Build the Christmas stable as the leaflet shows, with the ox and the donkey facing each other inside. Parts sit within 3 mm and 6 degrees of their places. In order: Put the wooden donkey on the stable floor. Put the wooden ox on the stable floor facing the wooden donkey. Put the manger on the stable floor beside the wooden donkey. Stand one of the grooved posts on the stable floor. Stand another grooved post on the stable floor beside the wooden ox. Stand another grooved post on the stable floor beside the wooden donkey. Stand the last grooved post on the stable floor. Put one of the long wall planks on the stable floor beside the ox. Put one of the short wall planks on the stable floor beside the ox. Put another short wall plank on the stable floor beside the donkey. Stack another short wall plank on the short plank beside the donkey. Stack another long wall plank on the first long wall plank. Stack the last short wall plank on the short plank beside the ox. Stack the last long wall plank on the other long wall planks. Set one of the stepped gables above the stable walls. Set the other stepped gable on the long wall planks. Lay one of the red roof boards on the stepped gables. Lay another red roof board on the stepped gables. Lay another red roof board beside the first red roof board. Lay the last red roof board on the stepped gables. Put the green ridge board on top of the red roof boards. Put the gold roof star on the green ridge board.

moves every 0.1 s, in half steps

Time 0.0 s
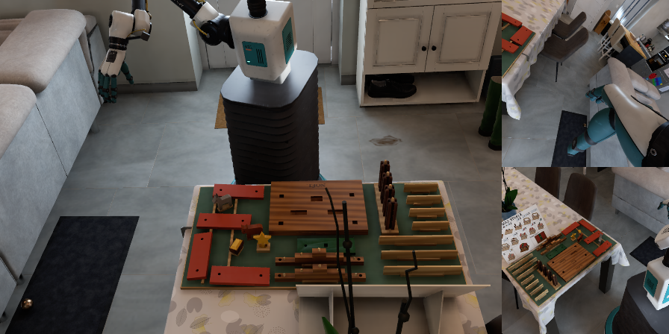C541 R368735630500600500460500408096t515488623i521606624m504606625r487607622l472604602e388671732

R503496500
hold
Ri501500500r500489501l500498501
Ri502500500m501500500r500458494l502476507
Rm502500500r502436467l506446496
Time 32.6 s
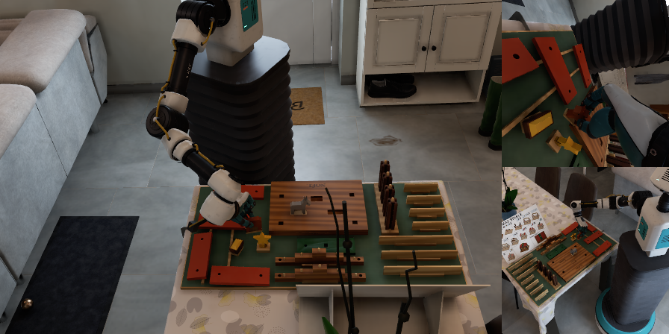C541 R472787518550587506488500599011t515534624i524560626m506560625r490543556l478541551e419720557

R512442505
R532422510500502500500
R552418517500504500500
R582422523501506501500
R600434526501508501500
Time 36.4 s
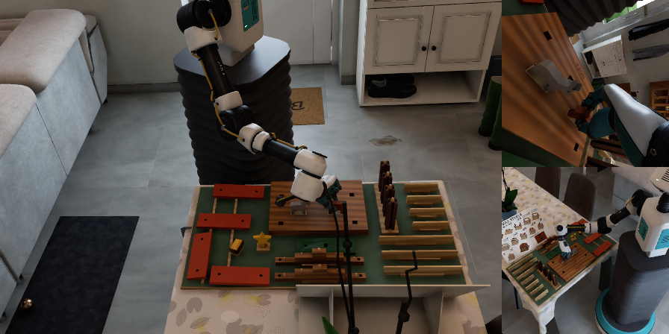C541 R536791534549587498504500600016t515531624i524562625m506562625r490543556l478541551e467734571

Rm500505500r500499504l501498505
Rt500497500
Rr500499507
R499486504r500499505l500500502
R500466503r500499505l500500502
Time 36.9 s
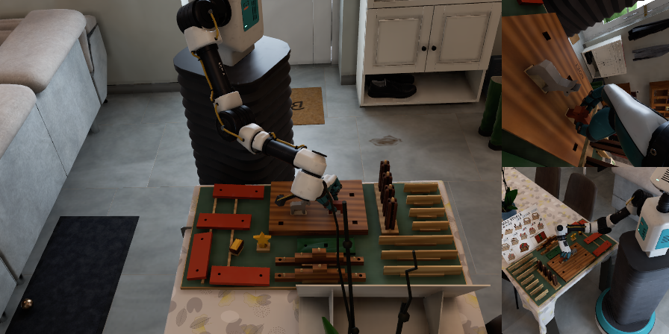C541 R536790534549587498504500600025t515527624i524567625m506567625r490541564l479539556e467734571

R500452503
R500450503l500500502
R500464503
R500480503l500500502
hold
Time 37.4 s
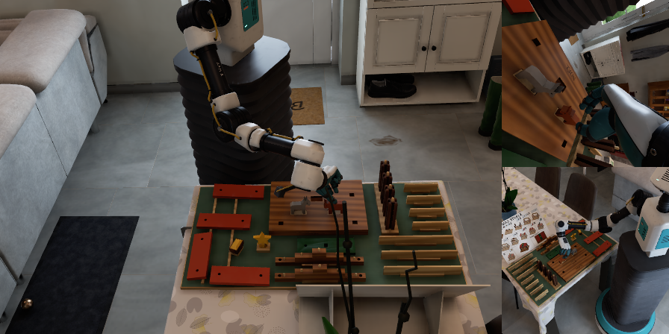C541 R536782534549587498504500600026t515527624i524567625m506567625r490540566l478539559e464734570

R499496501
hold
hold
hold
R474488508499504501500
R446478515499508504500
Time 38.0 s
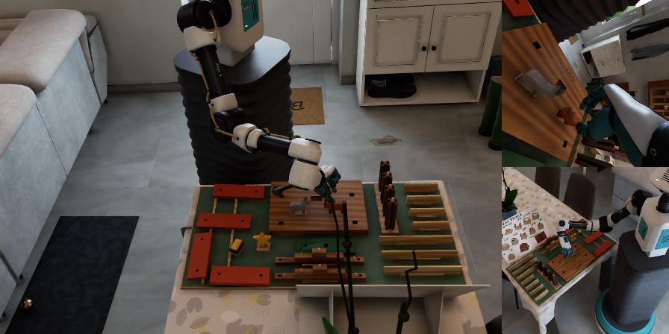C541 R533781534548588496506501600026t515527624i524567625m506567625r490540566l478539559e462735570

R413468518500512508500
R396460516501516511500
R386456510502516513500
R383454504504516514500t500494500i500506500m500506500
R389452491505518513500t500484500i500516500m500516500
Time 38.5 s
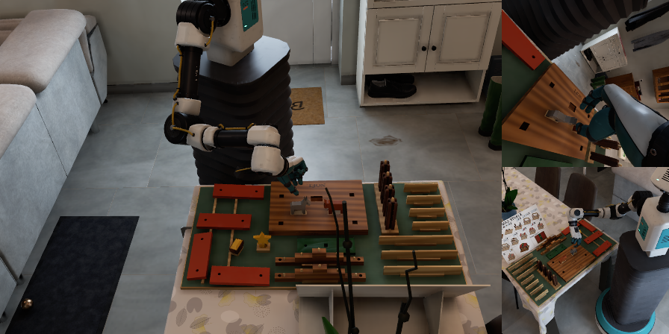C541 R509772536539592492518501598027t515526624i524568625m506568625r490540566l478539559e429732566

R394454482505518513500
R404456472505516513500
R412458463503514511500i500503500
R416462453503516511500
R412470439505518513500
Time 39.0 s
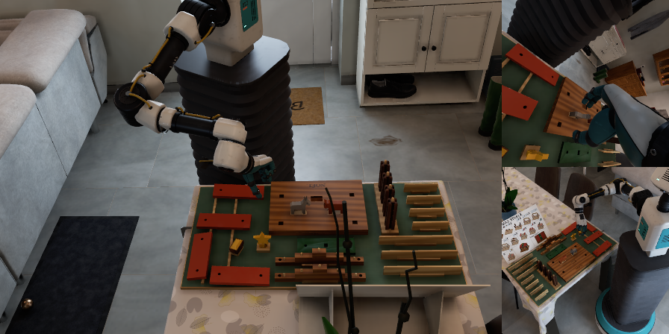C541 R482762527527596489534501594057t515511624i524583625m506583625r490540566l478539559e402697551

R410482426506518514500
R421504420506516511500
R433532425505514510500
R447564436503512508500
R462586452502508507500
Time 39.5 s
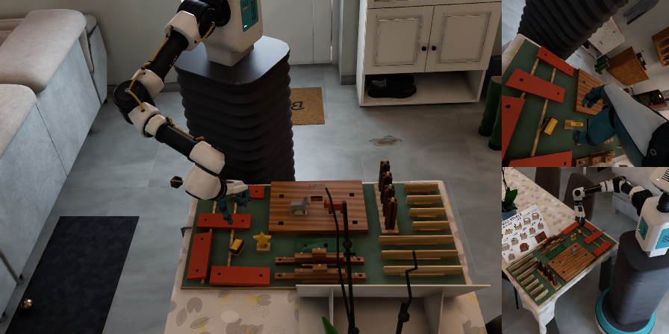C541 R464767509518598491545500589057t515511624i524583625m506583625r490540566l478539559e402694550

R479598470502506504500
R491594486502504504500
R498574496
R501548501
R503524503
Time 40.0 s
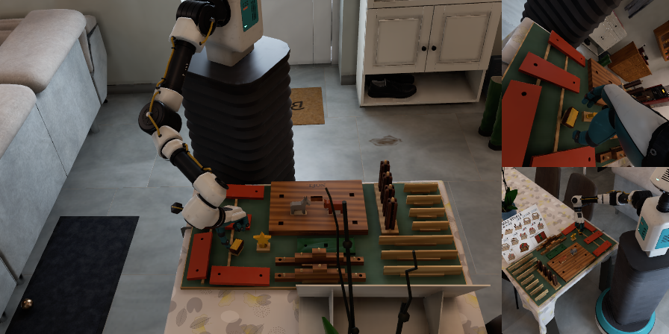C541 R461788505516598492548500588057t515511624i524583625m506583625r490540566l478539559e415715554

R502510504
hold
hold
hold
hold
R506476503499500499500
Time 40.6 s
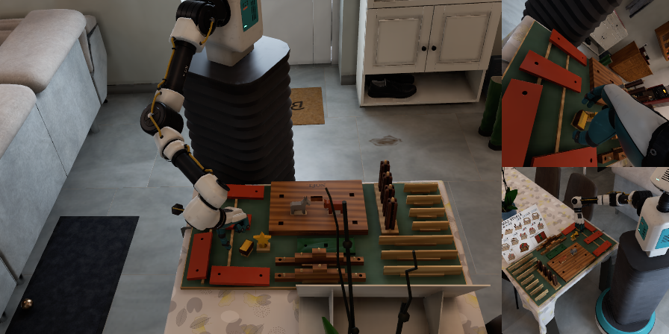C541 R461789505515598492548500588057t515511624i524583625m506583625r490540566l478539559e416716555

R509458502497500494500
R517456502494500489500
R526474502492502485500
R530498500491502483500
R527516500491502483500
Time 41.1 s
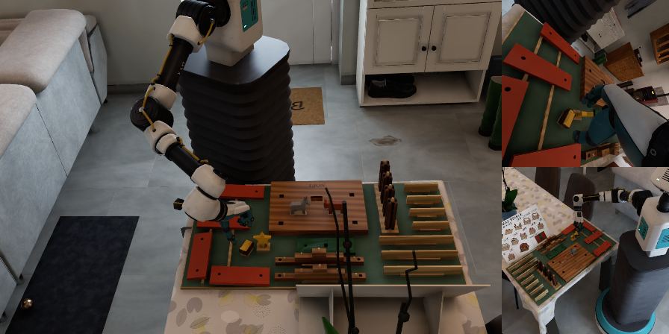C541 R467783504526596485548500587057t515511624i524583625m506583625r490540566l478539559e410711554

R519528503494502489500
R509530502497500494500
R504520501
R501508501499500499500
hold
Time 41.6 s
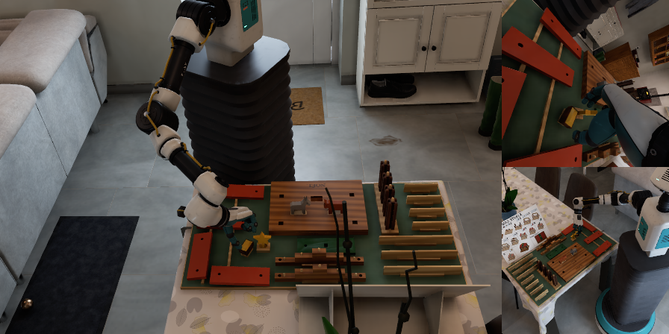C541 R469789504530594483549500587057t515511624i524583625m506583625r490540566l478539559e413715556

hold
hold
R503506503500502500500
R503518503500504500500
R503530503
R501534501
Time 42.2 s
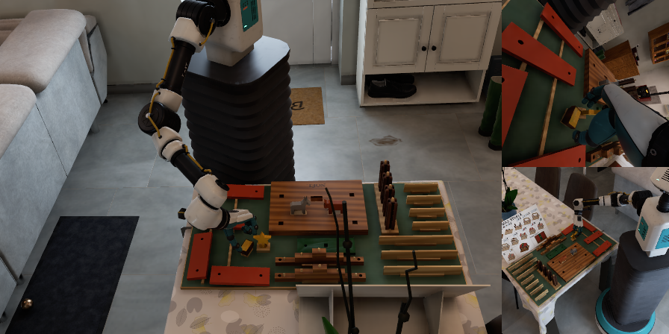C541 R469793504530594483550500586057t515511624i524583625m506583625r490540566l478539559e415717557

R501534501
R502528504
R502514504
R500504503
hold
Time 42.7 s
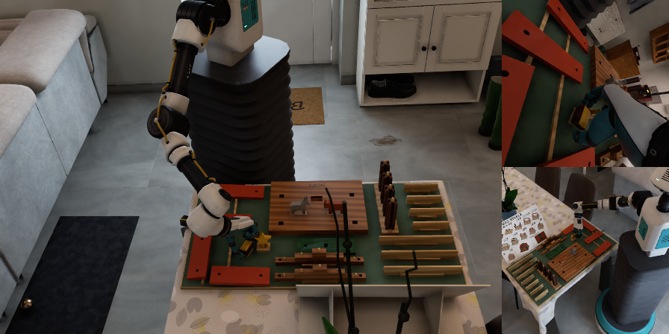C541 R469799504530594483550500586057t515511624i524583625m506583625r490540566l478539559e420721558

Rt500506500i500495500m500495500
hold
Ri500495500m500495500
Rt500504500i500495500m500495500
Rt500504500i500495500m500495500
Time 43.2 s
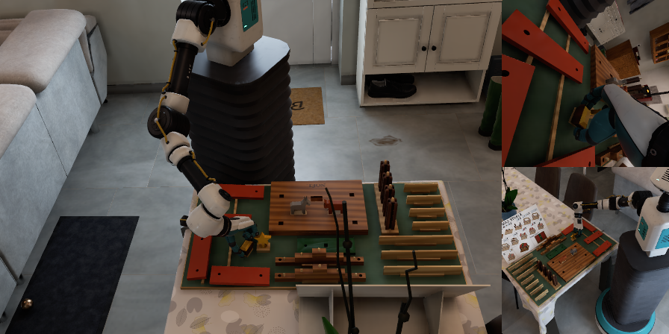C541 R469799504530594483550500586047t515516624i524578625m506578625r490540566l478539559e420721558

Ri500495500m500495500
Rt500499500i500496500m500498500
Rt500503499i500499500
Rt500510499i500498500m500497499r500500498l501500499
Rt501516497i499496499m500494498r500500497l501500497
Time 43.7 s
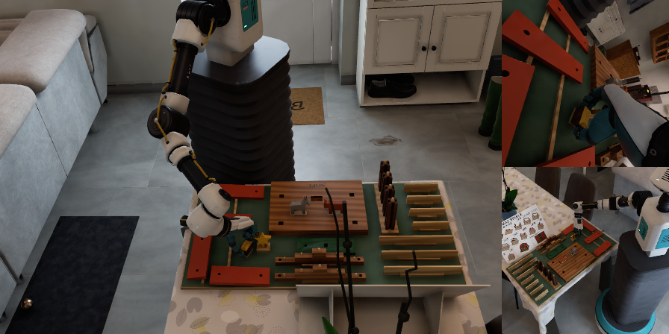C541 R469799504530594483550500586042t515517624i524573625m506574626r490540566l478539559e420721558

Ri499494499
Rt501515498i499492499m499491498r500500497
R500492503r500500497l501500498
R500480503l501501498
R500466503t501515497m500492498r500500497l500500498
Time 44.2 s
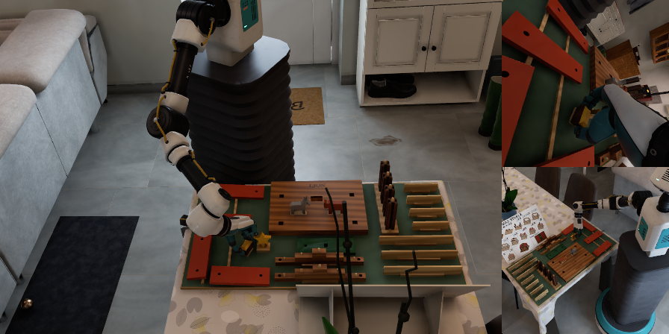C541 R469798504530594483550500586039t515519625i523573626m506573626r491540561l479539556e419720558

R500462503l500500498
R500466503r499500497l500500498
R501478501
hold
Rr500501499l500501499
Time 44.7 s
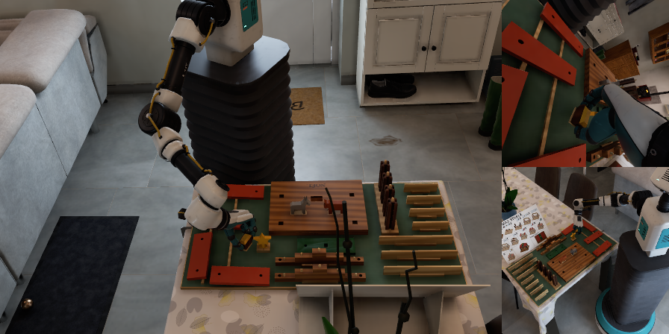C541 R469792504530594482550500586039t515519624i523573626m506573626r490540558l479540553e414717557

hold
hold
R499476501500502500500r500501499l500501499
R494454497500504500500
R485434489501506501500
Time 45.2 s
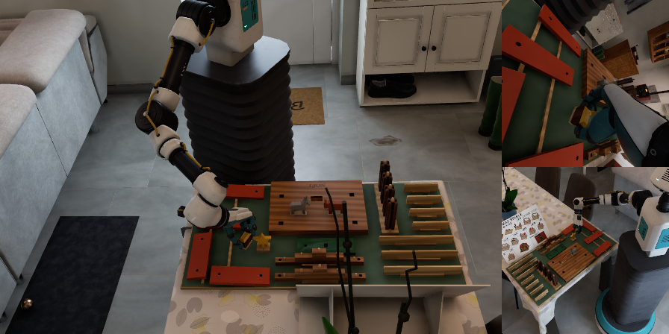C541 R469789504529594482551500586039t515519624i523573626m506573626r490541557l478541552e411714556

R479426484501510501500r500501499
R475426480501512501500
R475434480500514500500
R479448484500510500500
R485462489500508500500
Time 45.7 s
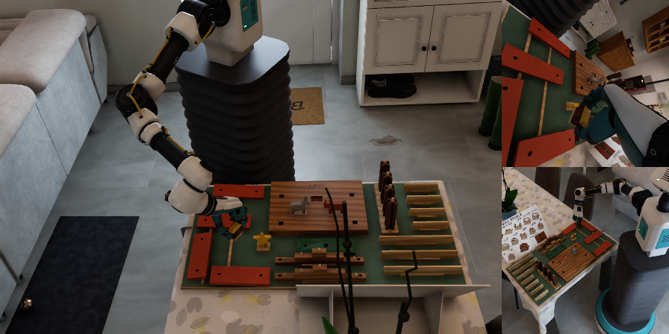C541 R462772498526594480559500580039t515519624i523573626m506573626r490542556l478542551e402696551

R493478496
R497490500
hold
hold
hold
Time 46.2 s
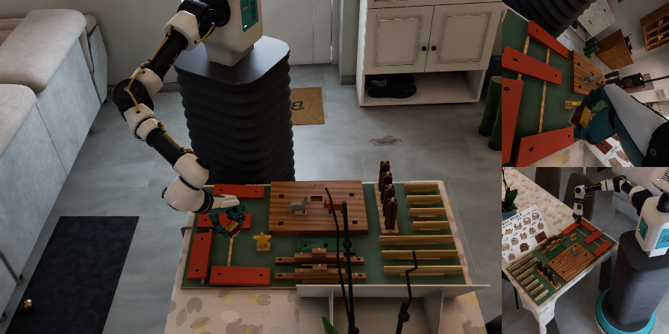C541 R461770497526594480561500579039t515519624i523573626m506573626r490542556l478542551e401693550

hold
B501501499
B503505497
B506510493
B510515490
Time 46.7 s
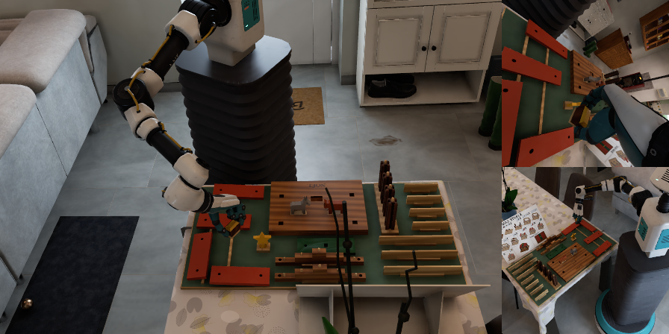C541 R462770499526594480562500578039t515519624i523573626m506573626r490542556l478542551e403692552

B513520486
B516525483
B520529480
B523534476
B526539473
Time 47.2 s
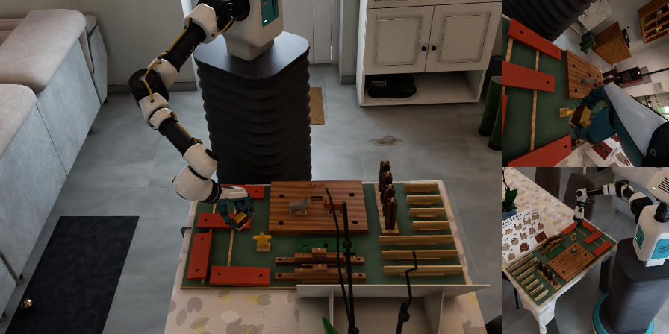C541 R467770506525594478568500574039t515519624i523573626m506573626r490542556l478542551e411692562

B529543470
B532545468
B534549465
B536552463
B538555462
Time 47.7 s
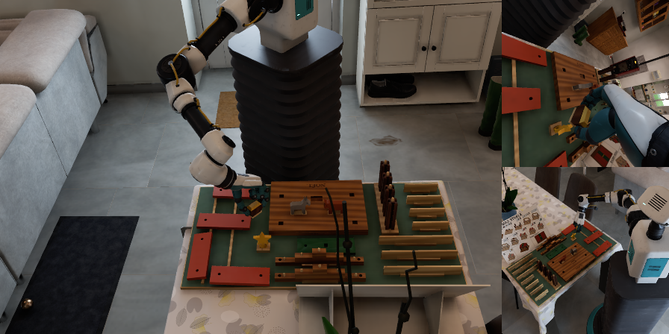C541 R478770517522594475576500564039t515519624i523573626m506573626r490542556l478542551e429693579

B539556460
B540558459
B542559458
B543561457
B543561456
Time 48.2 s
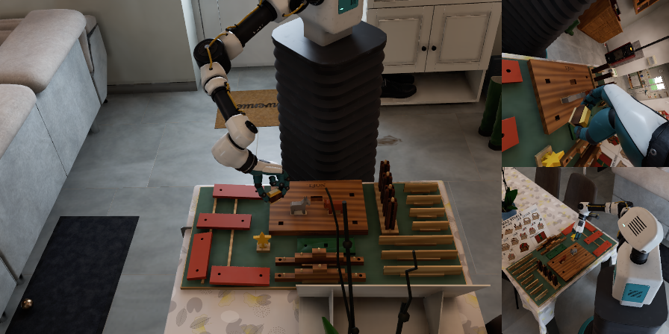C541 R492770528518594472585500553039t515519624i523573626m506573626r490542556l478542551e454693598

B543561456
B542560457
B542560458
B541560458
B540558459
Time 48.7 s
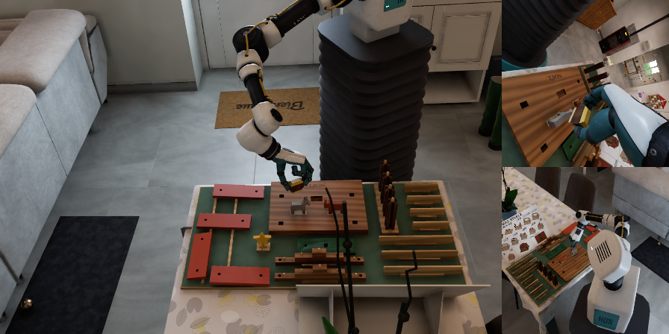C541 R509770538513594469592500539039t515519624i523573626m506573626r490542556l478542551e483693613

B539556460
B538554462
B535551464
B533547467
B530544469
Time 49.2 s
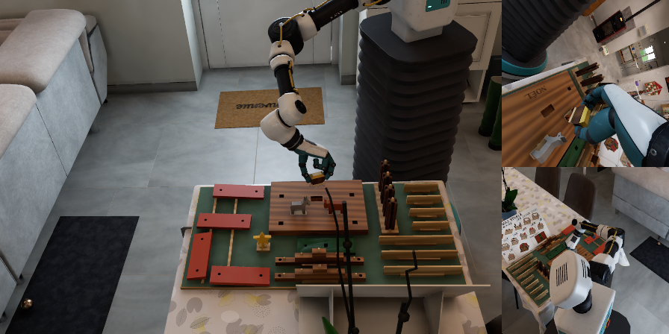C541 R527770544508594468597500525039t515519624i523573626m506573626r490542556l478542551e510693622

B528541471
B525537474
Rt500515497r499501500 B522532477
B518528481
B515523484
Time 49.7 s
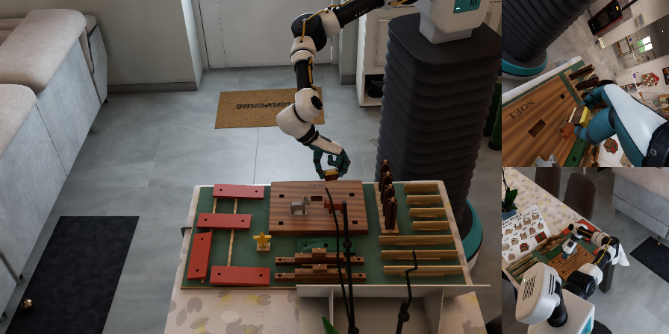C541 R537770546505594467599500516039t515519624i523573626m506573626r490543556l478542551e528693626

B512518488
B509513491
B505508494
hold
hold
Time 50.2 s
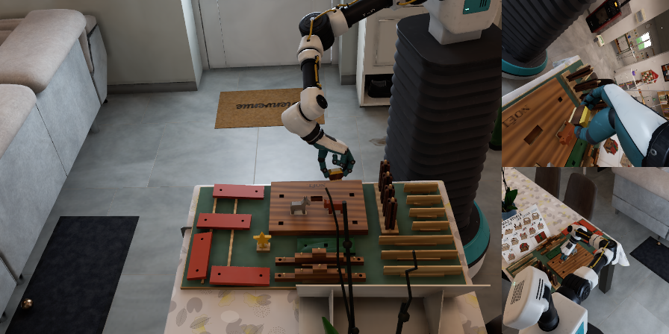C541 R540770547505594467599500514039t515519624i523573626m506573626r490543556l478542551e534693627

R499498504
R487510505500506500500
R472526507500514500500
R455546511499522501500
R445560513500524503500
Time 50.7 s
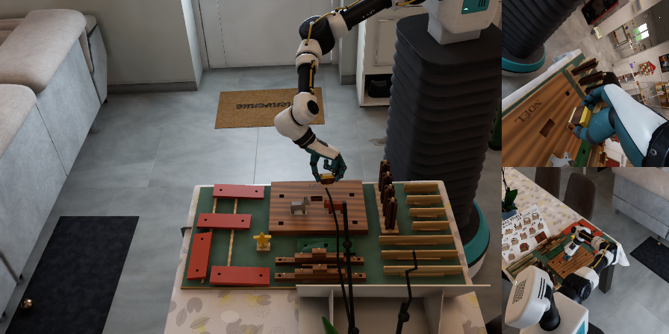C541 R532777548501594467600500503039t515519624i523573626m506573626r490543556l478542551e535696627

R450566511500522503500
R465564509500516500500
R483554504
R496538502501504501500
R501518501
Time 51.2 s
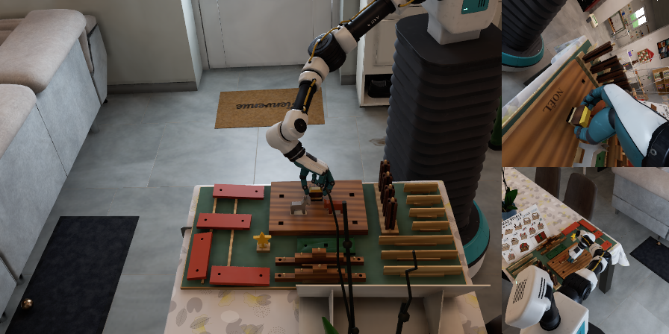C541 R525791550498594467600500493039t515519624i523573626m506573626r490543556l478542551e542710623

R503504503
R503498503499500501500
hold
hold
hold
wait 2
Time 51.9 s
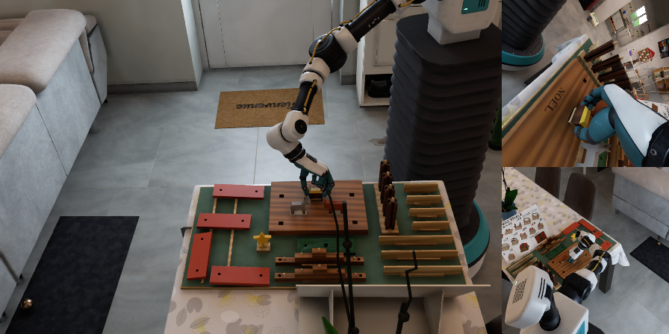C541 R525792550497594467600501493039t515519624i523573626m506573626r490543556l478542551e543710622

R506494503
hold
hold
hold
R506496500
R506496500500502500500
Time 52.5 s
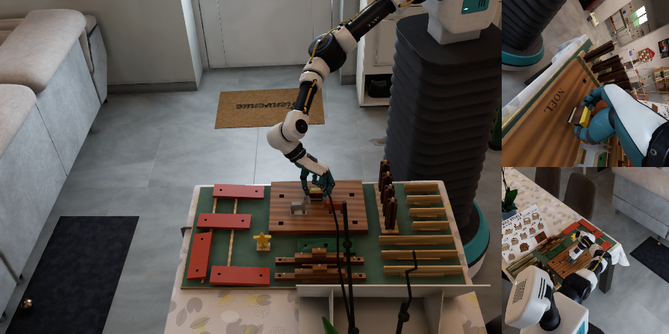C541 R525792550497594467600501493039t515519624i523573626m506573626r490543556l478542551e543710623

R507500501
R504504501
R504506501
R504506501
R503506503
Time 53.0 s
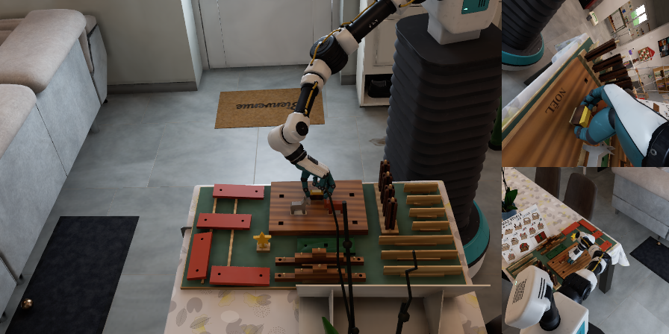C541 R526794550497594467600501492039t515519624i523573626m506573626r490543556l478542551e544711622

R503504503
hold
R504498501501500501500
hold
hold
Rt501511499i500494499m500495499
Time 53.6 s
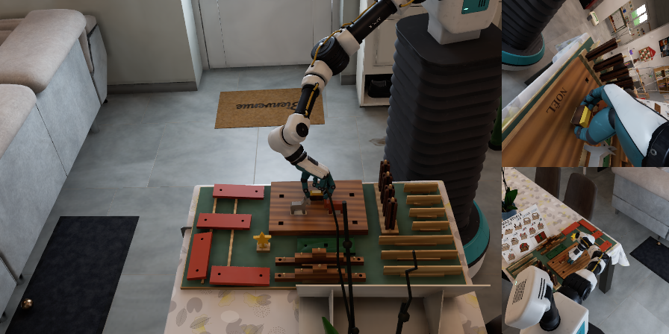C541 R526795550497594467600501492039t514519624i523573626m506573626r490543556l478542551e545712621

Rt500504500i500498500m500498500
Rt500499500i500501500m500501500
Rt500497500i500504500m500503500
Rt500495500i500506500m500505500
Rt501495500i500507500m500507500r500498503l501498502
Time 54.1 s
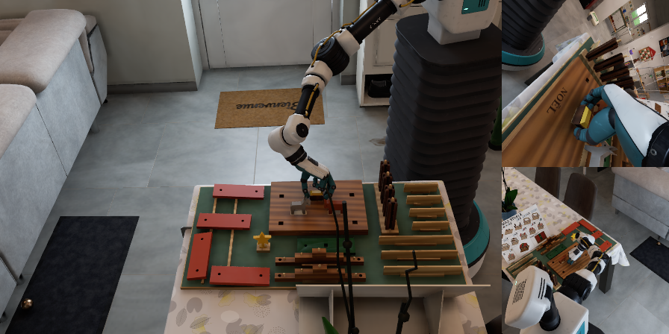C541 R526795550497595468600501492044t514516625i524575626m506575626r490543556l478542551e545712621

Rt501497500i500504500m500505500r501497504l501498505
Rr500498506l500499504
Rt500501500l500499503
R501494501m500499500r500500502l500500502
R501490501r500500502
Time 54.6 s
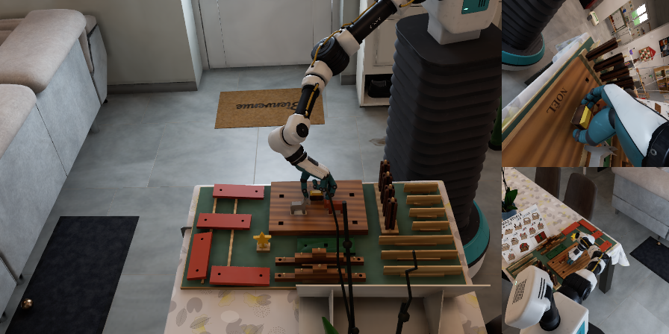C541 R526795549497595468600501492053t515513625i524580626m506581626r490540562l478539556e545712621

R501470501r500500502l501500502
R503446503t500505500i500495500m500494500r500500504l501500503
R507424504r500500503
R517412502503500500500t500505500i500495500m500494500
R540412498507500498500t500501500i500499500m500499500
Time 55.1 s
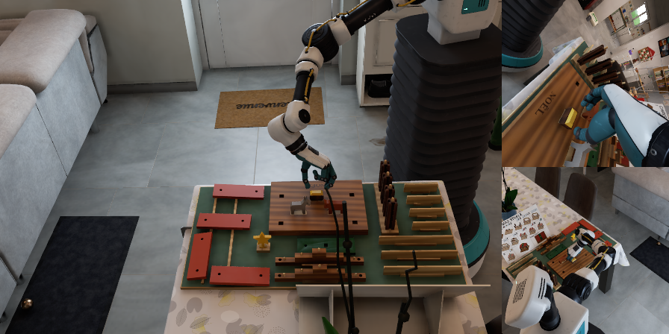C541 R526782550496595468600501492043t515518625i524576626m506575626r490540566l479539559e536700627

R563418493510500498500t500506499i500497499m500497499r500500499l500500499
R592434491515500498500t500500499i500499500m500499500r500500499l500499500
R610446489520500496500t500505499i500497499m500497499
R620454490521500495500t500499500i500499500m500501500r500500501l500500501
R621456488520498496500m500501500
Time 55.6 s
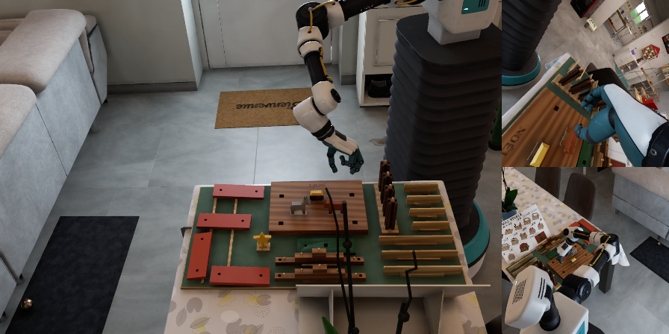C541 R549767548498598482600500492036t515522624i524573625m506572625r490540566l479539560e532685627

R618458489521498498500
R614464487520500499500
R600478488517500499500
R580494492513500498500
R554512495510500498500
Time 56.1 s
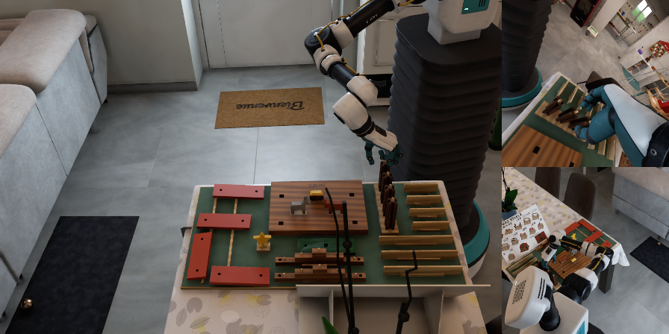C541 R575760545500600497600500494038t515520624i524573625m506573625r490540566l479539560e541707624

R530522497
R513518501
R504506501
R501498501500500500500
hold
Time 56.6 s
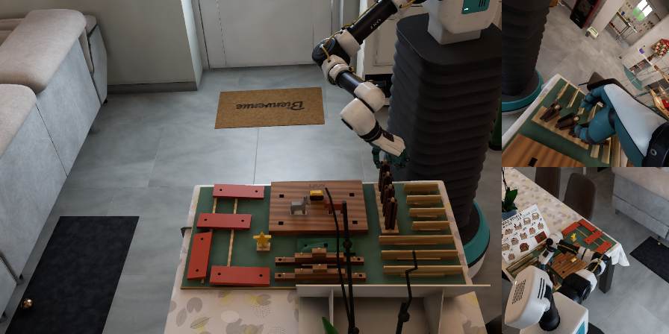C541 R578764545500600499600500493038t515520624i524573625m506573625r490540566l479539560e545714622

hold
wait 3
R500500500
hold
hold
hold
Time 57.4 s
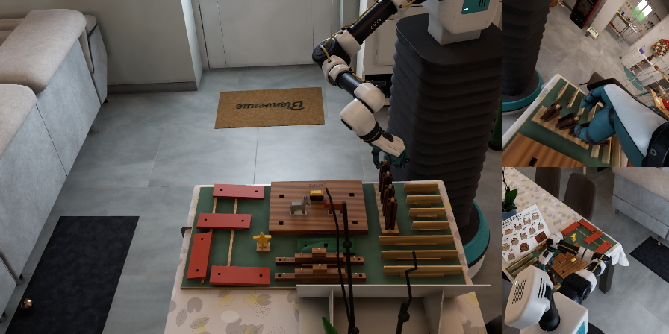C541 R578764545500600500600500493038t515520624i524573625m506573625r490540566l479539560e546714622

R504510498
R506526497500502500500
R506540500
R503544500
R501542501
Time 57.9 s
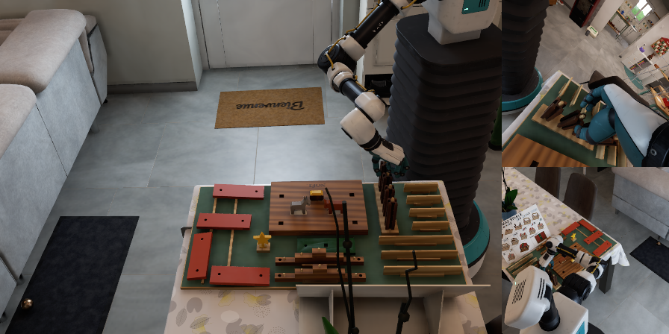C541 R579773545500600500600500493038t515520624i524573625m506573625r490540566l479539560e550720622

R501536501
R501522501
hold
hold
Rt500504500i500496500m500495500
hold
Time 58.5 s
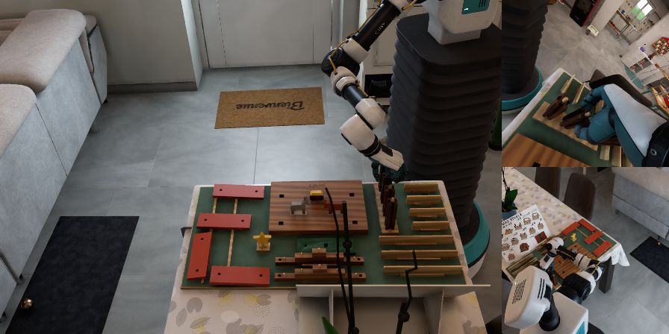C541 R579777545500600500600500493037t515521624i524572625m506573625r490540566l479539560e553723622

Rt500504500i500496500m500495500
Rt500504500i500496500m500495500
Ri500496500m500495500
Rt500503500i500496500m500495500
Rt500504500i500496500m500495500
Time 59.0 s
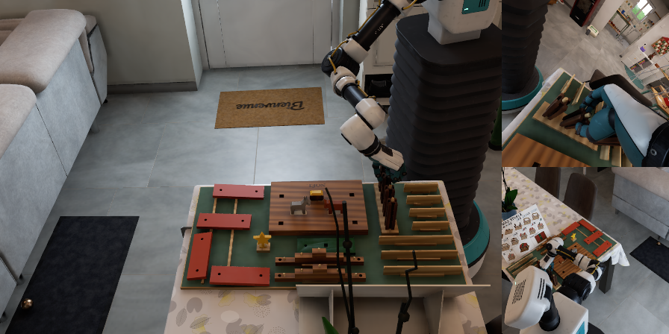C541 R579777545500600500600500493024t515526624i524565625m506565626r490540566l479539560e553723622

Rt500499500i500496500m500500499
Ri500495500m500501499
Rt500507499i500498500m500496499r500500499l500500499
Rt501515496i499497498m500493498r500500497l501500497
Rt502520494i499495497m500490497
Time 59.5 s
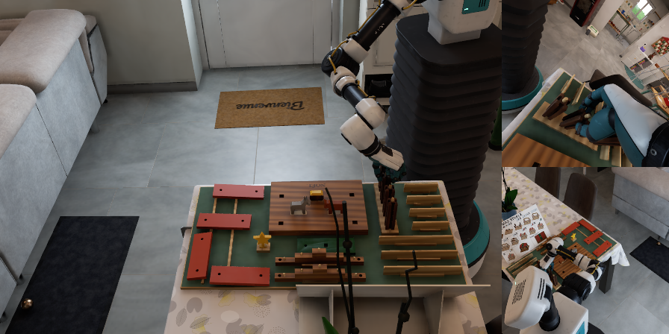C541 R579777545500600500600500493022t515527624i524563626m506563625r490540565l479539559e553723622

Rt501518495i499493498r500500497
R501496501i499492498r500500497l501500497
R501492501m499490496
R501480501r500500497
R501468501r500500497l500500498
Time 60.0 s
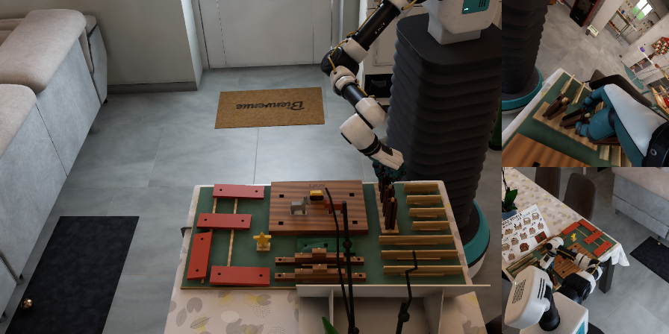C541 R579776545500600500600500493020t516528624i524563625m506563625r490540561l479539555e552722622

R501462501
R503466500r500501497l500500498
R504478501
hold
Rr500501499l500501499
